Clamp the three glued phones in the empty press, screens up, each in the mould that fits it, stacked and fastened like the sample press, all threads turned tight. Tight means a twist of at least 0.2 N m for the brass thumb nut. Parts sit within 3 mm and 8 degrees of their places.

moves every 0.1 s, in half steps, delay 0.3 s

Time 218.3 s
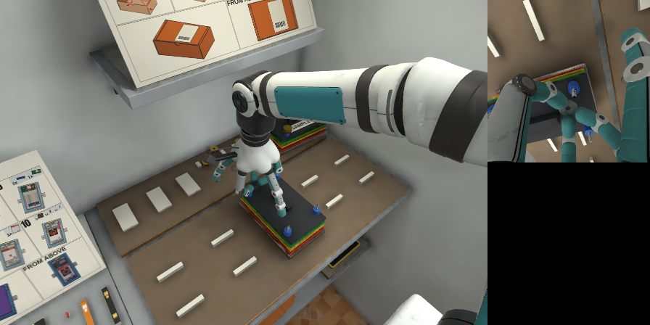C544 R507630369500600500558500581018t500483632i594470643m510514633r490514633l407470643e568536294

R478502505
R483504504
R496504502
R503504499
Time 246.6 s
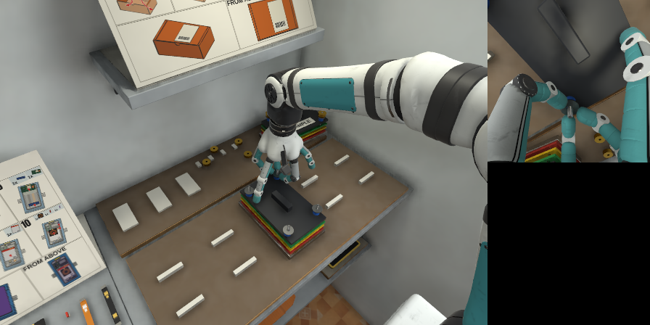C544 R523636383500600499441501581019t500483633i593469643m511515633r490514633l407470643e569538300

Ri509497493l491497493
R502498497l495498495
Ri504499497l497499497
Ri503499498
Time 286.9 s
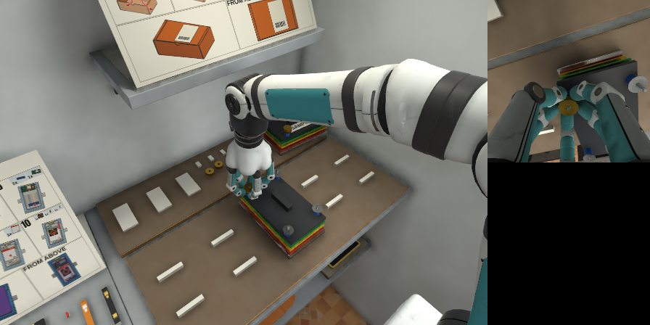C544 R504633370501600500583499444023t500482647i517493647m511516647r486515647l481494647e566537296

Rt500496500m502502500r500504500
Ri502500501m501500501r501501501l499500501
Rt500501500
Rr501498500l502501500
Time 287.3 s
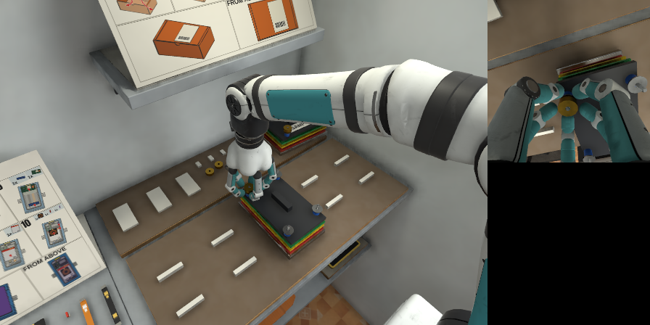C544 R504633370500600500583500444033t500476646i522492646m513519646r484520646l477492646e566537296

Rr501499500
Rl501500500
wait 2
R501480498t500499500m500501500l499500500
R501464498500498500500
R499462502502484501500
R495472509502468504500
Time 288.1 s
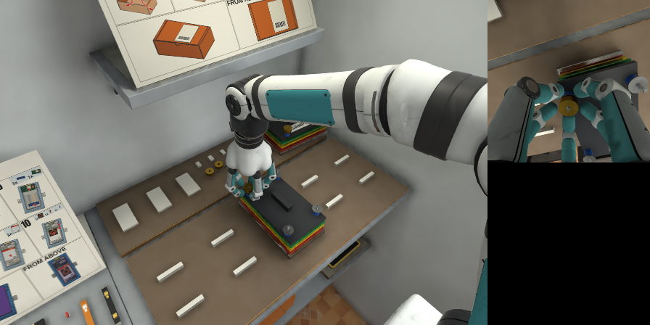C544 R504633370500600500583500444032t500476646i523492647m514519647r486519647l477493647e566537296

R487476518505448503500
R480480525510430504500
R476488527513422506500
R476494527516422505500
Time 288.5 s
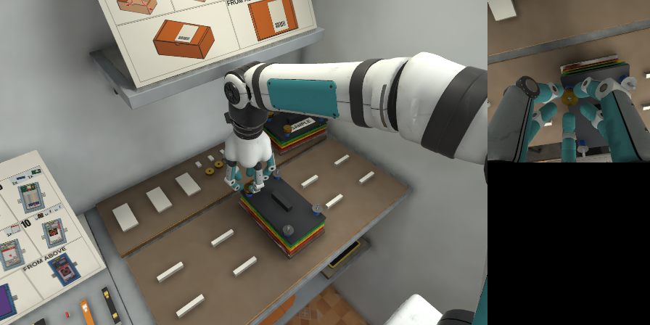C544 R502625371498600502591502459033t500475646i523493647m514520647r486519647l477493647e567537295

R478500529520422503500
R478506529521422501500
R478516529522422499500
R478522529523424500500
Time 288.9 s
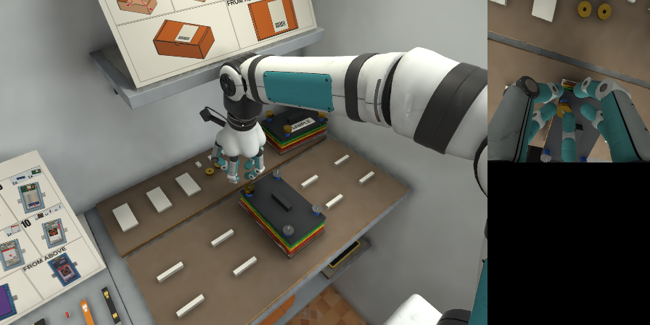C544 R497623377493599508599506508033t500475646i523493647m514520647r486519647l477493647e566537296

R479526527523426498500
R480528525522430495500
R482528522520440494500
R485526521516448493500
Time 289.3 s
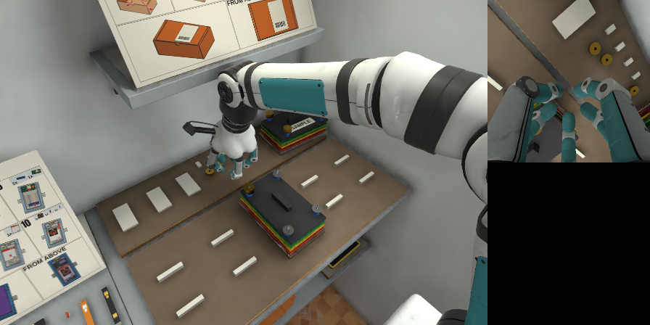C544 R491627384486597518578500562033t500475646i523493647m514520647r486519647l477493647e564538298

R480530525515442488500
R473536533515430483500
R471540536513424480500
R472536537508426479500
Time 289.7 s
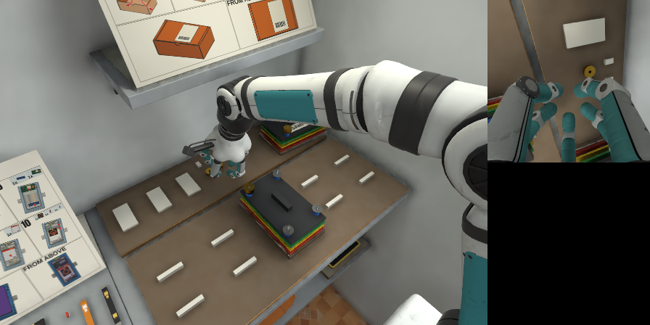C544 R487633389480595524542486590033t500475646i523493647m514520647r486519647l477493647e562539301

R477528530504438482500
R481520523502452485500
R482516522501458487500
R485516521498460487500
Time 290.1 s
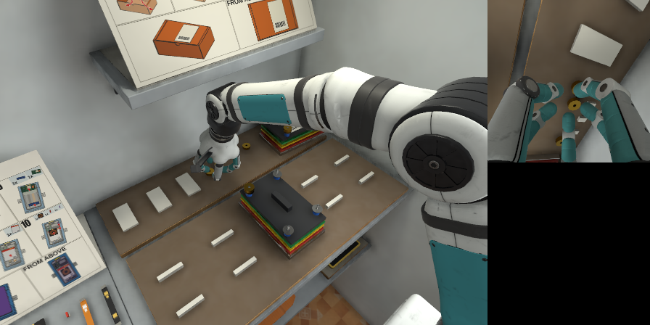C544 R480642396482596522487476596033t500475646i523493647m514520647r486519647l477493647e554545310

R492510514498474492500
hold
R503496499502500501500
hold
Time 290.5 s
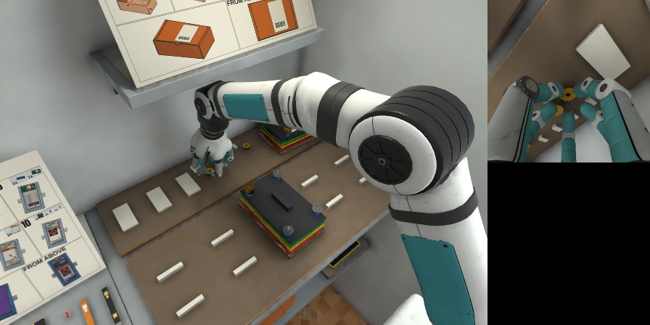C544 R476647402487598516450480584033t500475646i523493647m514520647r486519647l477493647e546553319

hold
R500508500494500494500
R499520502486500489500
R499526502480500483500
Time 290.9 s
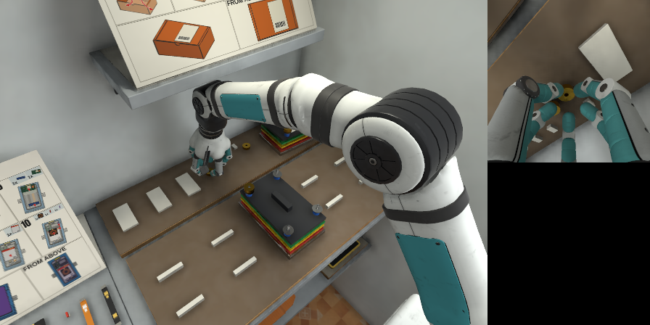C544 R475647402487598516449479584033t500475646i523493647m514520647r486519647l477493647e547552318

R501522503477502481500t500501500i498501500m499498500r501498500l502500500
R502512501485502486500t500504500i495502500m497495500r503495500l505501500
hold
Rt500504500i495502500m496495500r504495500l505502500
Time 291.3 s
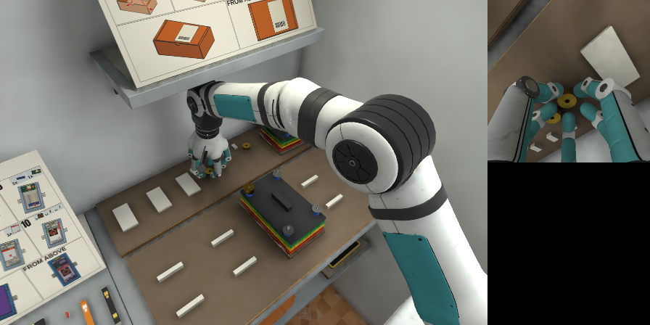C544 R475651402496600505448494585033t500475646i523493647m514520647r486519647l477493647e540561326

Rt500505500i495502500m496494499r504495500l505502500
Rt500503500i497501500m496494499r501499499l501500500
Rt500499500i499500499m498496499
Rt500505497i491502495m495493496r506492495l508503496
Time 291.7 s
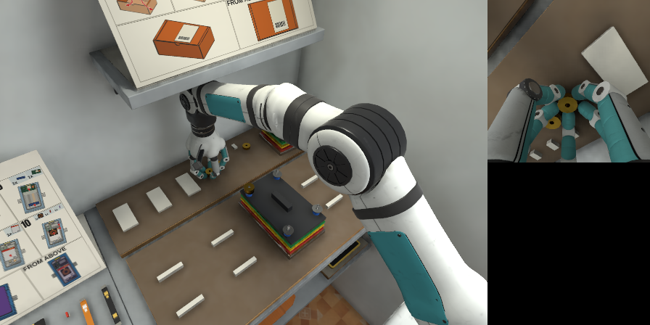C544 R475652402500600500448500586025t500479646i519494647m512517648r488516647l481493647e539563327

Rt500510494i485505491m492488491r510486491l516505491
Rt500514492i481506488m489484488r513482488l520507488
R504498498501498503500t500513493i481507489m489485489r511483489
R504484498512498512500l519506489
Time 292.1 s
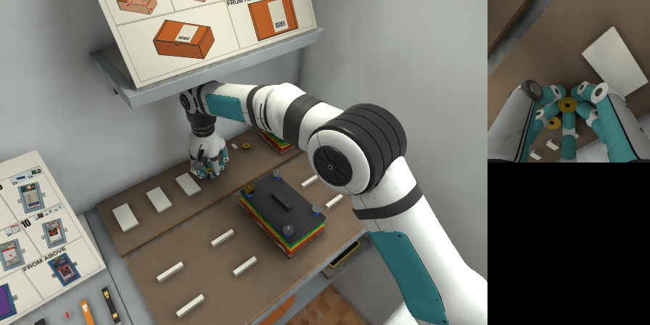C544 R475652402500600500448500586020t500480647i517494647m510514647r490515647l482494647e539563327

R507470497523500519500i482507490m490486490
R512464491522496521500
R520472487514488516500
R535480482506480509500
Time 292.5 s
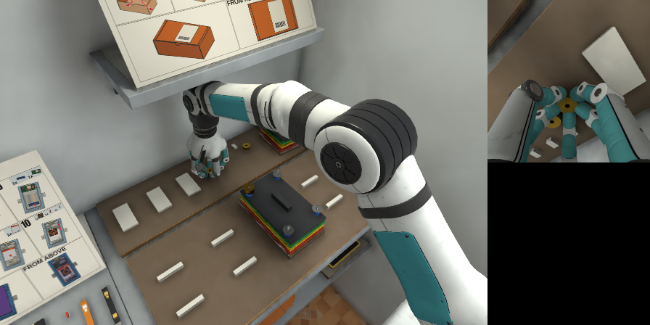C544 R475649402493599509448489585018t500481646i516494646m509513646r490514647l482494647e543557322

R551480475502470504500
R571470461501456506500
R586458452501446506500r509482489
R594450447505442503500
